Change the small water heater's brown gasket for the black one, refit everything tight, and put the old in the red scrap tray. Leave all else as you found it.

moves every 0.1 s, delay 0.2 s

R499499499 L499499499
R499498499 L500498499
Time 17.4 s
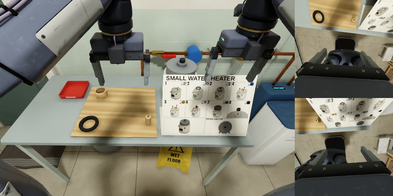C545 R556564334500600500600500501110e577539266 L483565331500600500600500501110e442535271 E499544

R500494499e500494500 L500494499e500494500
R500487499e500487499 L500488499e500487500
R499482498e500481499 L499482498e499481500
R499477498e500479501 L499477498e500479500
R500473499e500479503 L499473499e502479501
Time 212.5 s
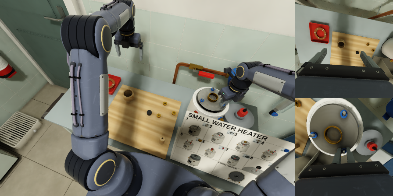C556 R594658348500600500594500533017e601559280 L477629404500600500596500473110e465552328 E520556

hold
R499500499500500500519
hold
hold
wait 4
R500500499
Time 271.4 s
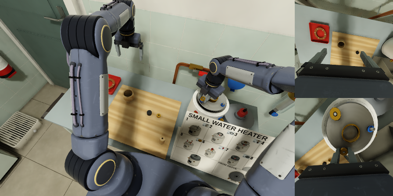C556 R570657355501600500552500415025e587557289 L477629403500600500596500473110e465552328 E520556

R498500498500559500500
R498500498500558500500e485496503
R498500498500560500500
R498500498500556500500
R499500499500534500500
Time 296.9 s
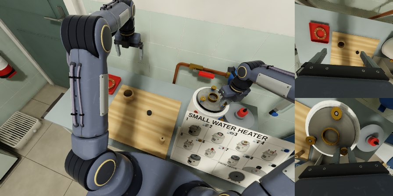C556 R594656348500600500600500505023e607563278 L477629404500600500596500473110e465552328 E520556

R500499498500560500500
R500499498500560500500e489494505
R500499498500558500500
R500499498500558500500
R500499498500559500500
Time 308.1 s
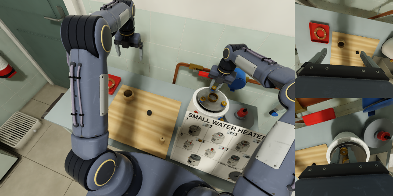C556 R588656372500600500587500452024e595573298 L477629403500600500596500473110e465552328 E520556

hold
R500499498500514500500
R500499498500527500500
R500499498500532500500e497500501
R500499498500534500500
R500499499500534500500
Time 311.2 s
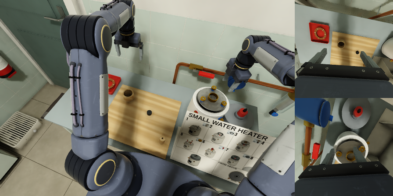C556 R604643365500600500512500401060e597563289 L477629404500600500596500473110e465552328 E520556

R542514478500494500500
R539521479500495500500
R538525479500495500500
R531530483500495500500
R526534486500495499500
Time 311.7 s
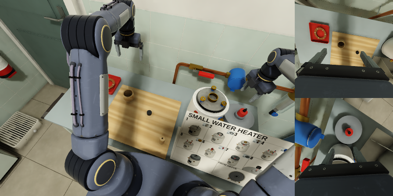C556 R624651354500600500521500402060e605565283 L477629404500600500596500473110e464552328 E520556

R514530492e512517502
R505524496500498500500
R500513499
hold
hold
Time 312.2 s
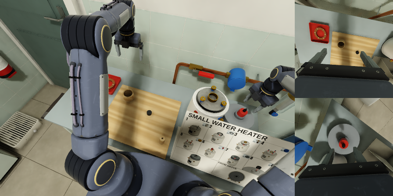C556 R633666350499600500527500404060e612573282 L477629404500600500596500473110e464552328 E520556

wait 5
R499499499
hold
hold
R499508500
R499518500
R499525499
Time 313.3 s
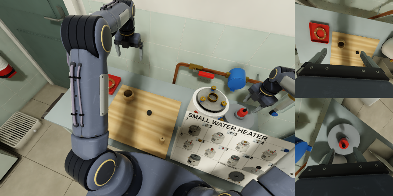C556 R633667350500600500527500404060e612573282 L477629404500600500596500473110e464552328 E520556

R500527499
R500523499
R499517499
R499510498
R499504499
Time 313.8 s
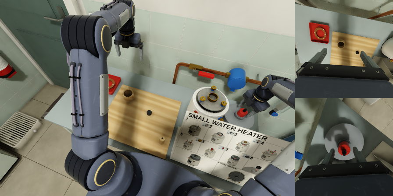C556 R633680350500600500527500404060e613579286 L477629404500600500596500473110e464552328 E520556

hold
hold
R500499499500500500467
hold
hold
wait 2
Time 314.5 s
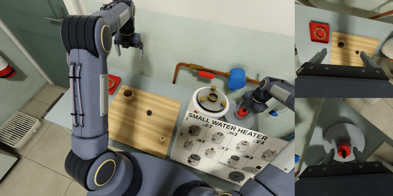C556 R633682350500600500527500404060e614581286 L477629404500600500596500473110e464552328 E520556

hold
hold
hold
R499491499
R499483499
R499477499
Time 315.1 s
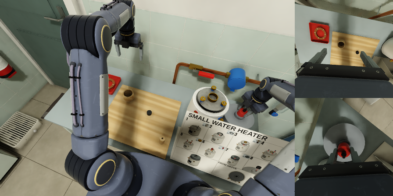C556 R633682350500600500527500404040e614581286 L477629404500600500596500473110e464552328 E520556

R499475499
R500470500
R499465500
R493458501e494483492
R486455501e492481492
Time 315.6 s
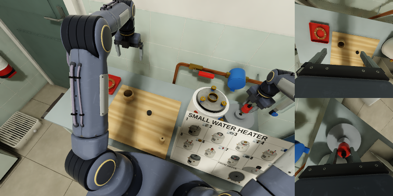C556 R633666350500600500527500404040e611573283 L477629403500600500596500473110e464552328 E520556

R480454502e488479493
R475457503e486481496
R471458504e485482497
R469459504e485484497
R468460505
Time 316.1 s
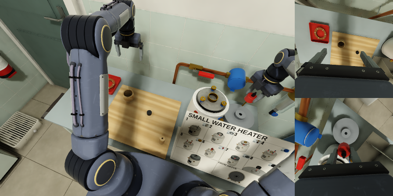C556 R624645352500600500527500404040e606563279 L477629404500600500596500473110e465552328 E520556

R466463505
R461467506
R456475506
R454484506
R453492507
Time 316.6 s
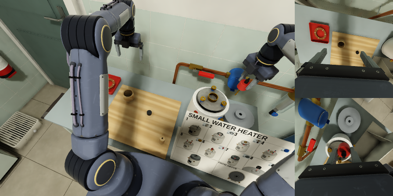C556 R602624355500600500527500404040e596553278 L477629404500600500596500473110e465552328 E520556

R462503506
R473512504
R486518501
R495520499
R499513499
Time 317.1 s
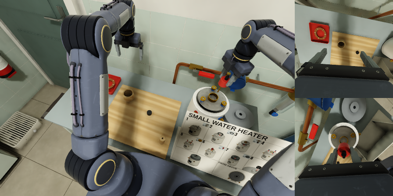C556 R585626358500600499527500404040e590552281 L477629404500600500596500473110e465552328 E520556

hold
hold
hold
R500504498
R499508498
R499508498
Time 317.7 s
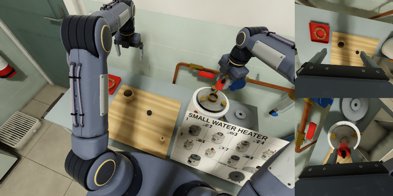C556 R584631358500600500527500404040e591553282 L477629404500600500596500473110e465552328 E520556

R500506498
R500506499e504504503
R500506499e504505503
hold
hold
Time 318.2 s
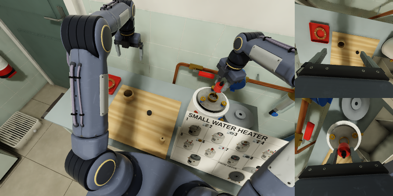C556 R584636358500600500527500404040e591554283 L477629404500600500596500473110e465552328 E520556

hold
hold
hold
R500500498
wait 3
R500511499
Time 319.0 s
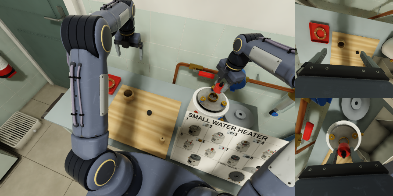C556 R584636358500600500527500404040e592554283 L477629404500600500596500473110e465552328 E520556

R500523499
R500530499
R500530499
R500527499
R500520499
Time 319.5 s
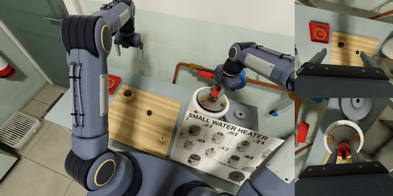C556 R584648358500600499527499404040e593558287 L477629404500600500596500473110e465552328 E520556

R500514498
R500509499
R500507499
hold
hold
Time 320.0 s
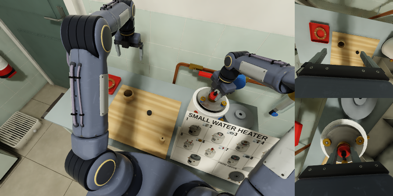C556 R584654358500600500527500404040e593560289 L477629404500600500596500473110e465552328 E520556

hold
R500502498
R500498498
R500497498
hold
hold
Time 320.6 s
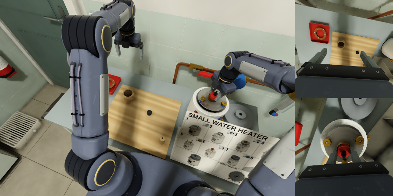C556 R584654358500600500527500404040e593560288 L477629404500600500596500473110e465552328 E520556

hold
R500497498500500500520
hold
hold
hold
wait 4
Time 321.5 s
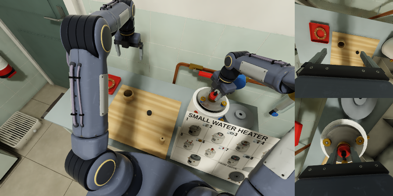C556 R584654358500600500527500404043e593560288 L477629403500600500596500473110e465552328 E520556

R500498500
R500492500
R499483499
R499474499
R500470499500500500518e500493493
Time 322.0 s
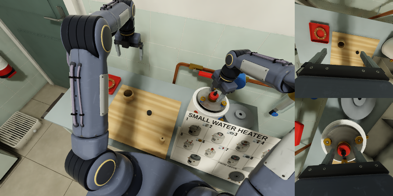C556 R584650358500600500527500404060e593558287 L477629404500600500596500473110e465552328 E520556

R506470498e502494492
R514476496e503496492
R527486494e508500492
R539496492
R546506491
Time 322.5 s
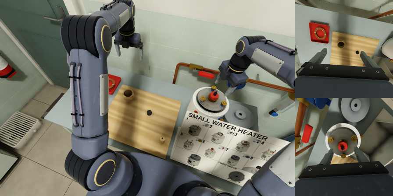C556 R588637357500600500527500404076e593555283 L477629404500600500596500473110e465552328 E520556

R546514491
R543523492
R538530493
R535536493
R532537493
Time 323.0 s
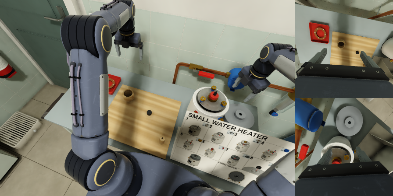C556 R612645353499600500527500404078e601559280 L477629404500600500596500473110e465552328 E520556

R530539494e517524506
R527540494e517526506
R524543495e515528508
R520542496e512528508
R512536497e508523508
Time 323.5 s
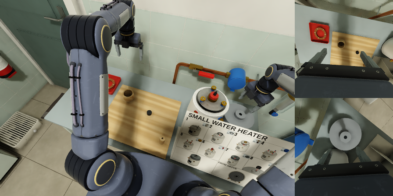C556 R630669350499600499527500404078e611573283 L477629404500600500596500473110e464552328 E520556

R504526498e505517506
R500512499
hold
hold
hold
